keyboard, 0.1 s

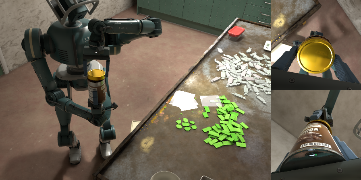R -166 755 945, -1 -100 1, -1 1 100, 76. L -160 684 953, -5 96 -26, -100 -6 -5, 84. Camera 1060, 1 63 78, 100 -2 0

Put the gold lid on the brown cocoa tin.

R> x10 L> s3 x10
